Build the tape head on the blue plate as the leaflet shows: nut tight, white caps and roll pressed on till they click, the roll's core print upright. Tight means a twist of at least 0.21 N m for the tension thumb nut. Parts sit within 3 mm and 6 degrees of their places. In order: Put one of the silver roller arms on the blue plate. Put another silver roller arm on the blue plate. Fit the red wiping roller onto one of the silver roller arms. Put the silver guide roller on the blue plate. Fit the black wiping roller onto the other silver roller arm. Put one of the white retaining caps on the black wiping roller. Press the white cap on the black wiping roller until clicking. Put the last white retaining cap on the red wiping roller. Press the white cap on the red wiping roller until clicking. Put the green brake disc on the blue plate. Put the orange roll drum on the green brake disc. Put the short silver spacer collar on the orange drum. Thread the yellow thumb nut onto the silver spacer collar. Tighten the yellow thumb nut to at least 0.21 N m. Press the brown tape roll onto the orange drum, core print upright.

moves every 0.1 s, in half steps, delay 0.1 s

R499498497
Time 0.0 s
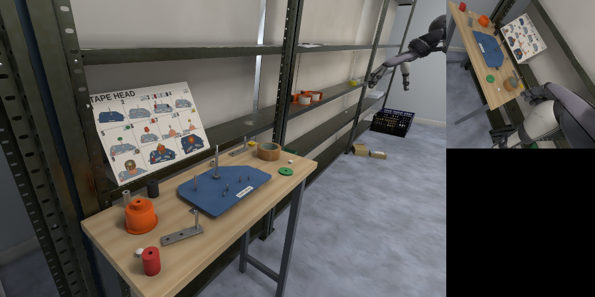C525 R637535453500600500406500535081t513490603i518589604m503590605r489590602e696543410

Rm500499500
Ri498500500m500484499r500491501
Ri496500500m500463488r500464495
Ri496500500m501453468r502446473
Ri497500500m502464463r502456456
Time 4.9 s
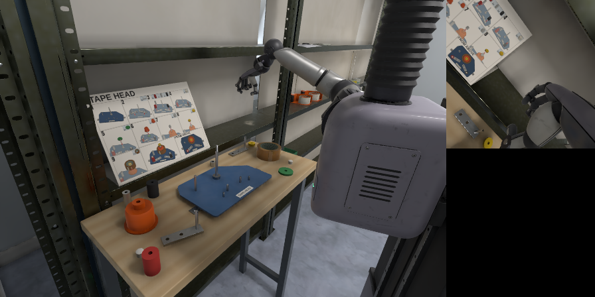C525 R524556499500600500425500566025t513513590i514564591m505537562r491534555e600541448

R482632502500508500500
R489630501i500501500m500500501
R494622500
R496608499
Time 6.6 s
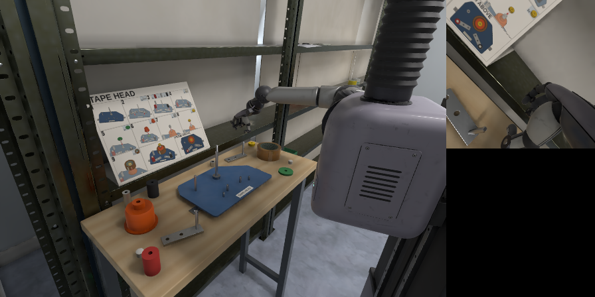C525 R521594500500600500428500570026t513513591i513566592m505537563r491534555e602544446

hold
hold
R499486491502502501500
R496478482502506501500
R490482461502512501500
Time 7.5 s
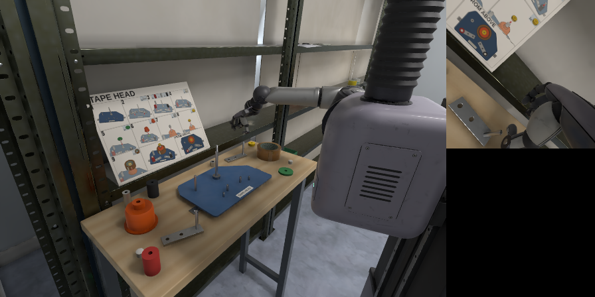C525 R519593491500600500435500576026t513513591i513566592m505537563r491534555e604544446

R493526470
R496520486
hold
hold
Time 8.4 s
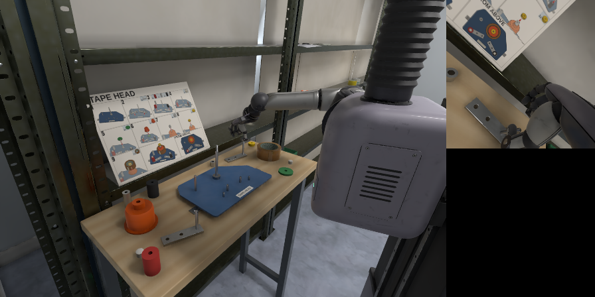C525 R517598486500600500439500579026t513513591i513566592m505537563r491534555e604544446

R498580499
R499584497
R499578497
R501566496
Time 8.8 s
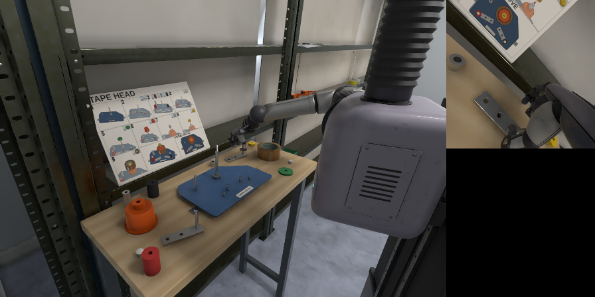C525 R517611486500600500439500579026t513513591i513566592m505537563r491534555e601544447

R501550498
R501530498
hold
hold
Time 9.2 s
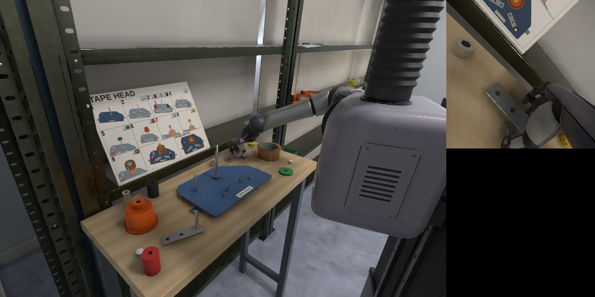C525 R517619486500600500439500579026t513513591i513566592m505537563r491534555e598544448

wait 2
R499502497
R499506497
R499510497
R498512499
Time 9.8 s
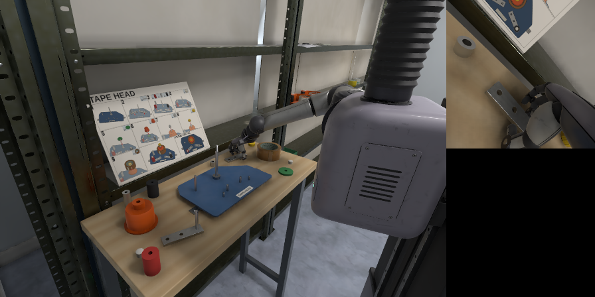C525 R517619486500600500439500579026t513513591i513566592m505537563r491534555e598544449

R498512499
R501498498
hold
hold
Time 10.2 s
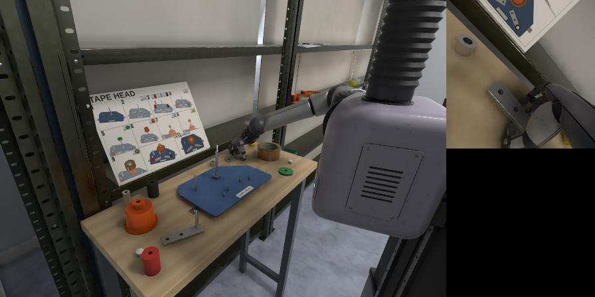C525 R517620486500600501439499579026t513513590i513566591m505537563r491534555e597544449

hold
hold
hold
Rt500505500i500495500
Rt501505500
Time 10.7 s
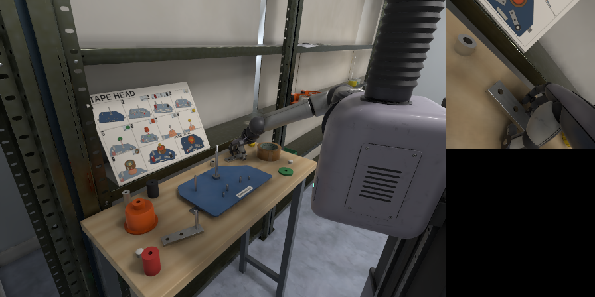C525 R517620486500600500439500579026t513513591i513566591m505537563r491534555e598544449

Ri501495500
Ri501495500
Ri501495500
Rt500501500i500495500
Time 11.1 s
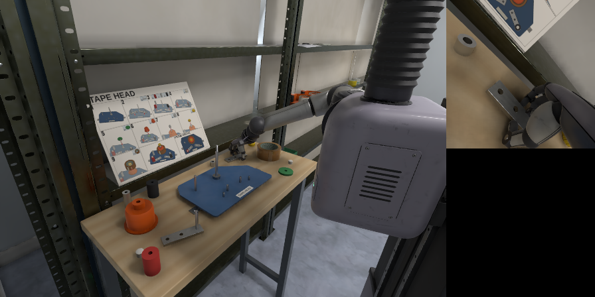C525 R517620486500600500439500579018t514518591i514559591m505537563r491534555e598544449

Rt500503500i500495500
Rt501504500i499500500
R499500497t500502499i500498499m500500499
R499502497t500506497i501494497m500500497r500500498
Rt500509496i502490495
Rm500500497r500500498
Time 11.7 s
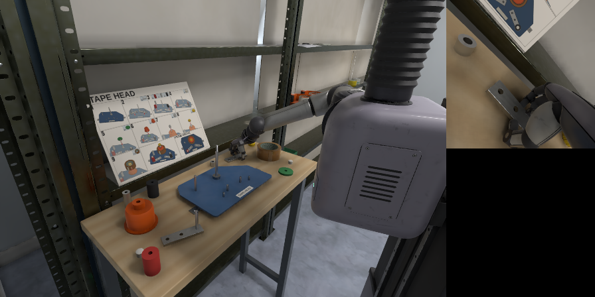C525 R517620486500600500439500579015t514520591i514556591m505537562r491534555e597544449

Rt501509497i502489496m500500497r500500498
R499502497r500500498
Rm500500497r500500498
hold
R498502499m500500498r500500498
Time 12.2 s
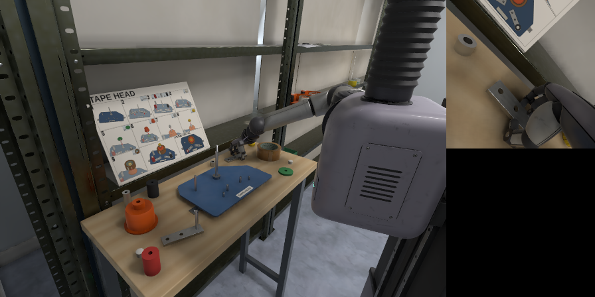C525 R517620486500600500439500579014t514520591i515556591m505537557r491534551e597544449

Rm500500498r500501498
hold
Rm501500498r500501498
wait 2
R498480499
R499456497500498500500t500509497m500501499r500501499
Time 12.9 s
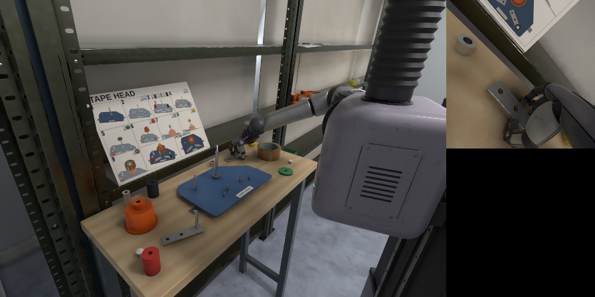C525 R517620486500600500439500579014t514520591i515556592m506537553r491535548e597544449

R497424495500494500500
R498402487500486500500
R495386471500468500500
R491384457500448500500
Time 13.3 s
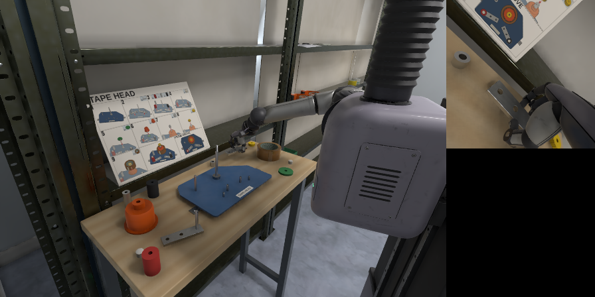C525 R517609485500600500436500576014t514520591i515556592m506538553r491536547e601544447

R489396446500430500500
R487412439500420500500
R486432434500416500500
R486444434500414500500
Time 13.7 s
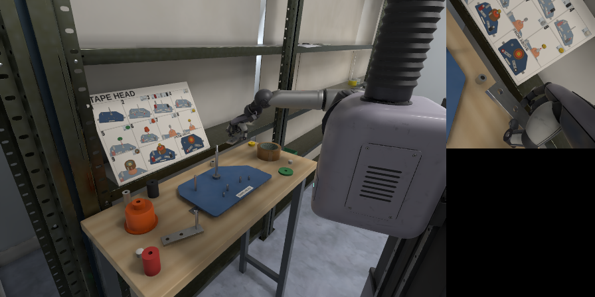C525 R516593477500600500412500548014t514520591i515556592m506538553r491536547e607546444

R486456434500414500500
R486462434500414500500
R484468434500414500500
R484474434498416499500
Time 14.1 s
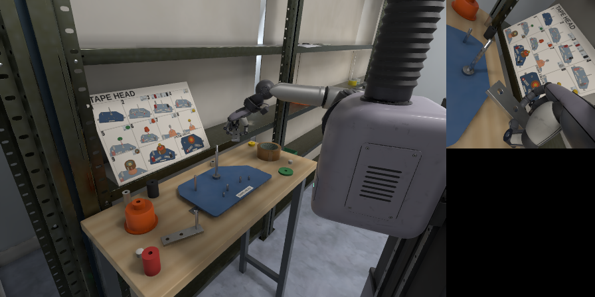C525 R514586467500600501400500503014t514520591i515556592m506538553r491536547e607546444

R484478435498416499500
R486480434498416499500
R486482434500414500500
R486482434500414500500
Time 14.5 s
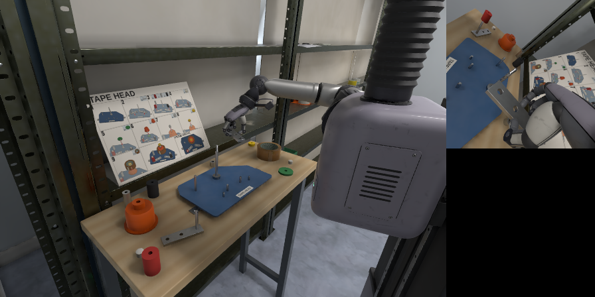C525 R511582457500600500409500458014t514520591i515556592m506538553r491536547e602544447

R486484434500416500500
R486484434500416500500
R486486434500416500500
R486484434500416500500
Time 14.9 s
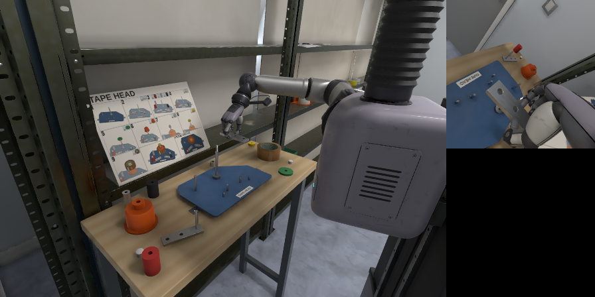C525 R509580447500600501438501421014t514520591i515556592m506538553r491536547e594541450

R486486436500416500500
R486486434498416499500
R488488435498416499500
R488490435498416499500
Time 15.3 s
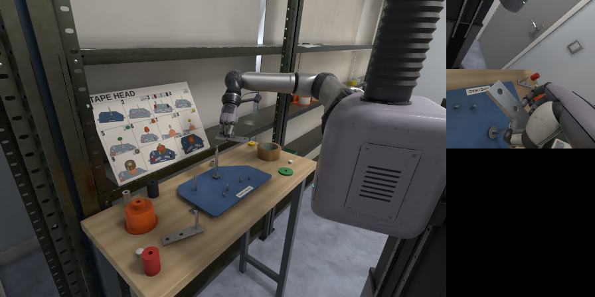C525 R507578437500600500480500402014t514520591i515556592m506538553r491536547e583536452

R486492434500416500500
R486496434500416500500e417482497
R486502434500416500500
R486508434500416500500
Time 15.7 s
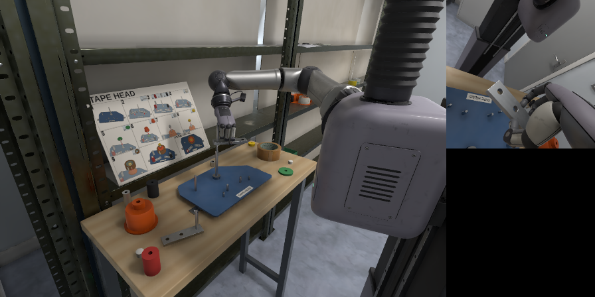C525 R505577426500600500527500404014t514520591i515556592m506538553r491536547e570531453

R488516435500416500500
R489524433501416498500
R489540433501416498500
R488560435500418500500
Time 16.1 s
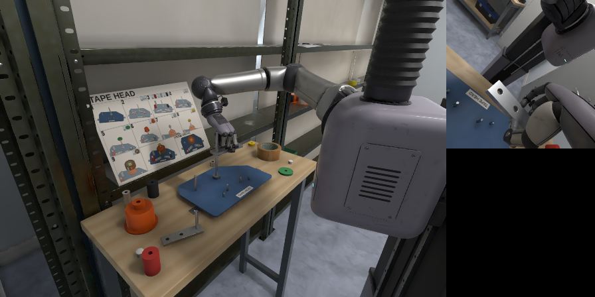C525 R503580416500600500568500426014t514520591i515556592m506538553r491536547e557529451

R489586444500428500500e418524473
R493608453500442500500e429538474
R496610469500462500500e446548480
R498602480499478502500
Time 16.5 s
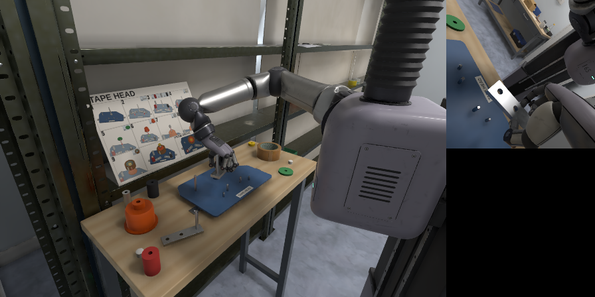C525 R501594408501600500591499457014t514520591i515556592m506538553r491536547e543532446

R499578489499490502500
R502558494
R501532496
hold
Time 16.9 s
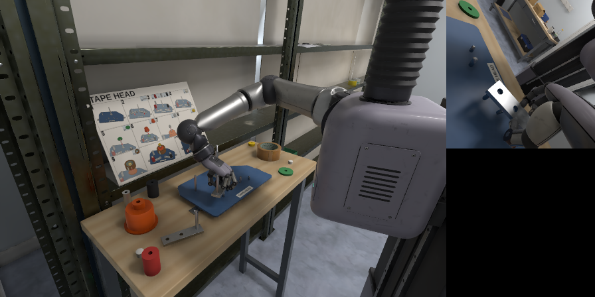C525 R501607406500600500593500464014t514520591i515556592m506538553r491536547e538538444

hold
R501500498
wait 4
R502498501
R504500501502500501500
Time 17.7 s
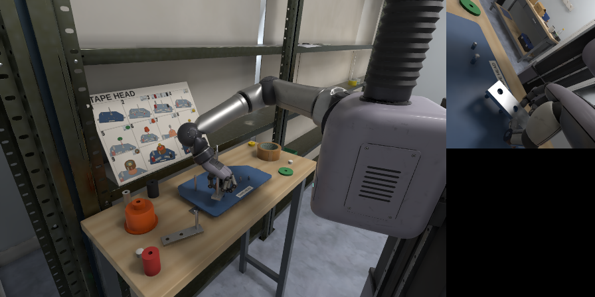C525 R501608406500600500593500464014t514520591i515556592m506538553r491536547e538539444

R505500504
R505502504501502503500
R504504501
R502508501
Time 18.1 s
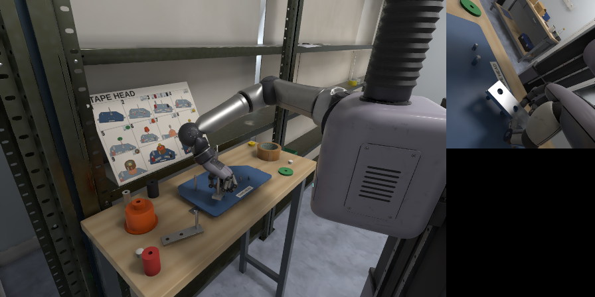C525 R502609407500600500593501463014t514520591i515556592m506538553r491536547e539539445

R501512498
R501514498
R501514498
R501512498
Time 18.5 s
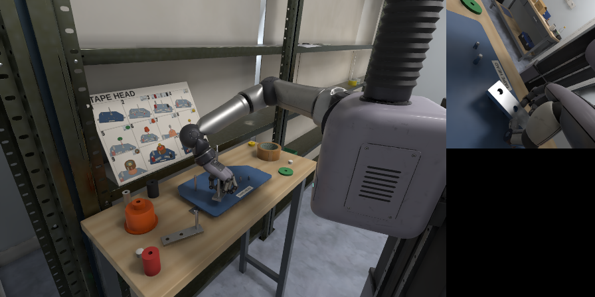C525 R502610407499600500593501463014t514520591i515556592m506538553r491536547e539539445

R501512498
R499512496
R499512496
R501512498
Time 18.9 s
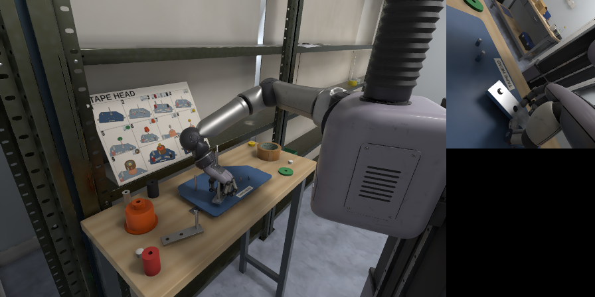C525 R502613407499600500593501463014t514520591i515556592m506538553r491536547e538540444

R501512498
R501512498
R501508498
hold
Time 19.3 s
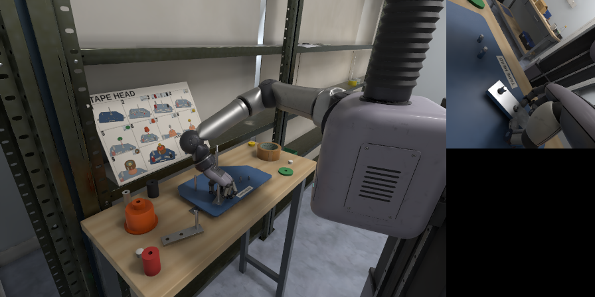C525 R502615407499600500593501463014t514520591i515556592m506538553r491536547e538541444

hold
hold
hold
hold
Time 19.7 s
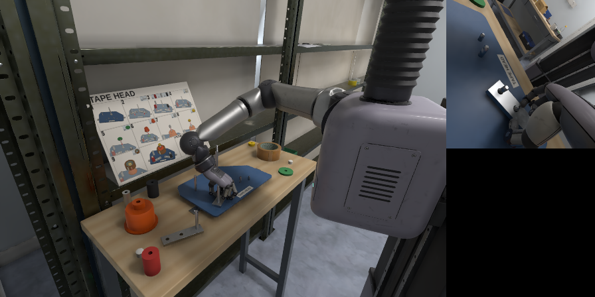C525 R502616407499600500593501463014t514520591i515556592m506538553r491536547e538541444

R501500496
R503500497
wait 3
R501498498t500507497i501492496
Rt500502499i500497499
R501496498t500499500i500501500
R501492498t500497500i500502500
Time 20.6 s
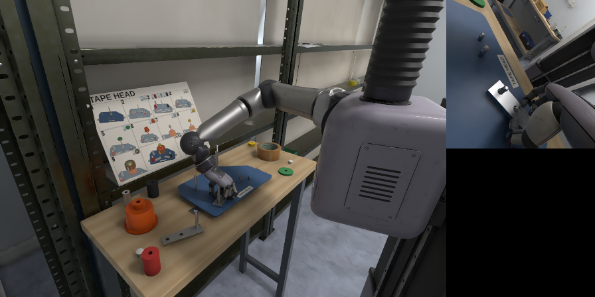C525 R502616407499600500593501463015t514520591i514557592m506538553r491536547e538541444

R501476496t500496501i500503500
R499454496t500495501i500504500
R495426490500504500500t499496499i499507499m500499504r500499504e511474506
R487406481501510498500m500498506r500498505e506468502
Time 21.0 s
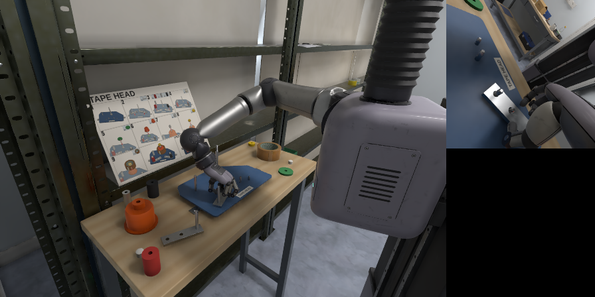C525 R502612407499600500593501463021t514515592i514561592m506538553r491536547e538540444

R472402459501522498500m499499507r500498506e490466492
R458410437501534498500i500501500m499500505r500499505e474470483
R445436420500544500500m500500504e460478474
R440462410500548500500e455490470
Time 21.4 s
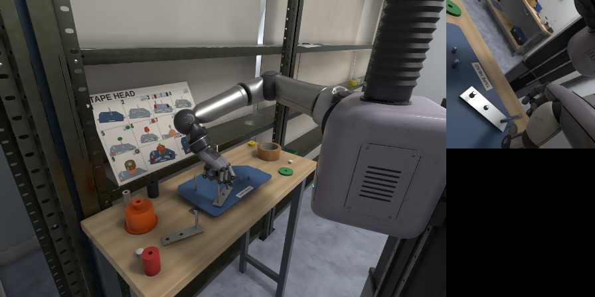C525 R497597401499600501587501451025t513514590i513565591m505537560r491534554e538535444

R438482408498550499500r500500501e450502466
R438494408498552499500m500500501
R438498409498552499500
R439500412500550500500
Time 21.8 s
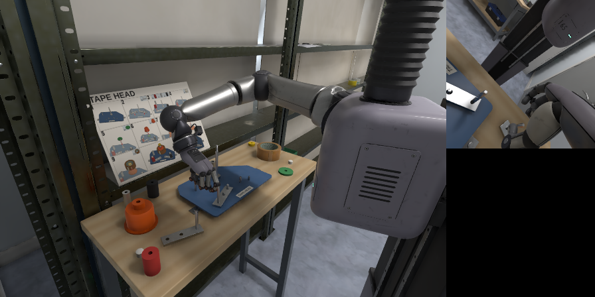C525 R487594387500600501571500429024t513514590i514565591m506536562r491534555e530534439

R445504418500544500500
R454506430500538500500
R468514451497528501500
R480520470499518502500
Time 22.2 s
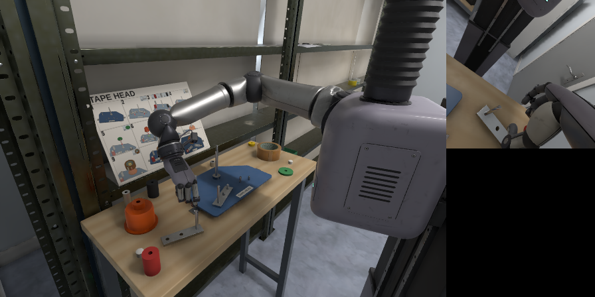C525 R479594374501600501552500414025t513514590i514565591m505536562r491534555e523534433

R492518485
hold
hold
hold
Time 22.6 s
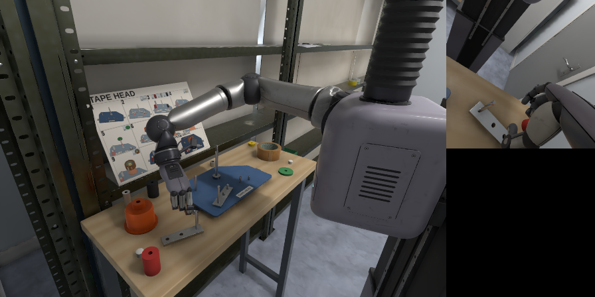C525 R477597372500600500547500412025t513514590i514565591m505536562r491534555e522535431

hold
R499514497t500499500i499501500
R497530497498500499500
R497552497i500501500
R499564497e493538496
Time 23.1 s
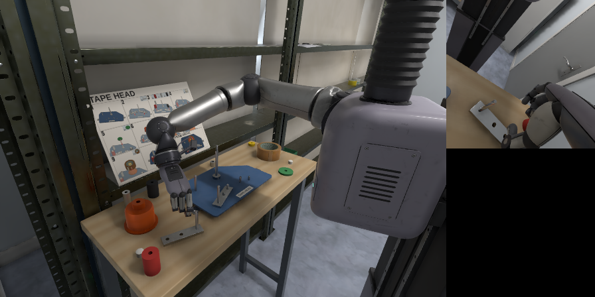C525 R477599371500600500547500412025t513513590i513566591m505536562r491534555e521536431

R501574498e496542494
R501576498e494542492
R501568498e496538492
R501560498
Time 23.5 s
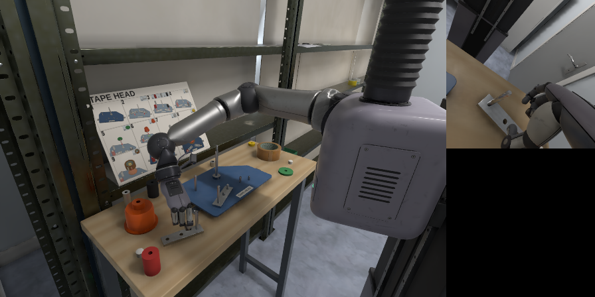C525 R476610371501600499547499412026t513513590i513566591m505536562r491534555e520542430

R501546498
R501536498
R501522498
hold
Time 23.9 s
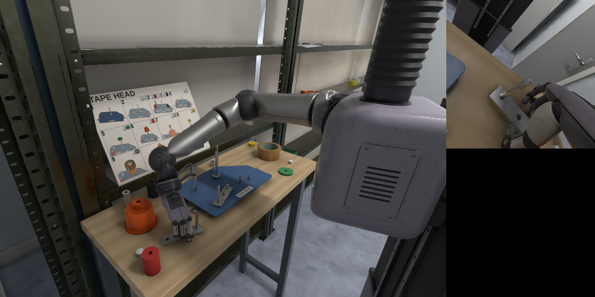C525 R476619371501600499547499412026t513513590i513566591m505536562r491534555e519547428

hold
hold
Rt501504500i500496500
Ri500495500
Rt501504500
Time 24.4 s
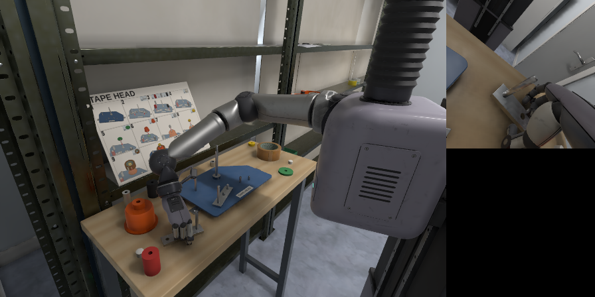C525 R476620371501600499547499412025t513513590i513566591m505536562r491534555e519548428

R501500498i500495500
Ri501495500
Rt500502500
Rt500503500i500496500
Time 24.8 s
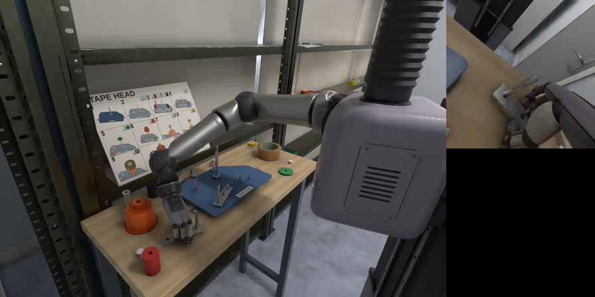C525 R476620371501600499547499412018t514517590i514559591m505536562r491534555e519548428

R501500498t500504500i500496500
Rt500501500i500500501
R501502498t500503499i500497499m500500499r500500499
Rt500506498i501494497m500500497r500500497
Rt501509497i502491496
R501500498m500500497
Rt501509497i502490496m500500497r500500498
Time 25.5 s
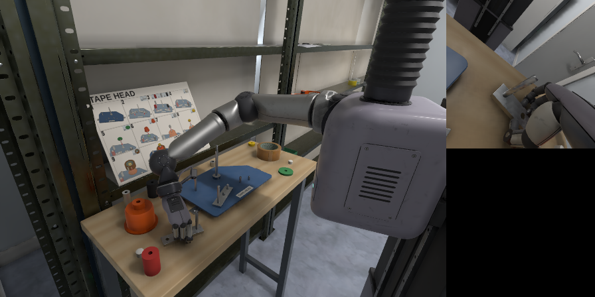C525 R476620371501600499547499412014t514520590i515557591m506536560r491534553e519548428

Rr500500498
Rm500500497r500500498
hold
Rm500500497r500501498
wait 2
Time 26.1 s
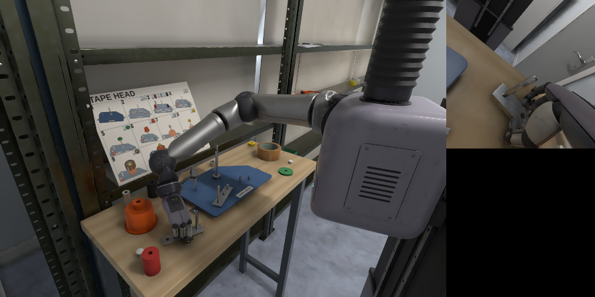C525 R476620371501600500547499412014t514521590i515557591m506536555r491534549e519548428

R503480499m500501499r500501498
R503458499
R505426504
R511406510
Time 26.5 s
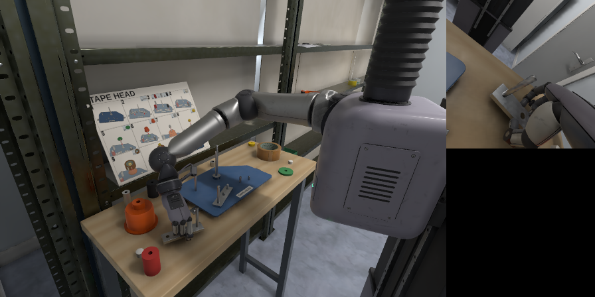C525 R476617371501600500547499412014t514521591i515557591m506537553r491535547e519546428

R526396530
R544398553
R563414576e581456567
R576436593500500500500e600472574
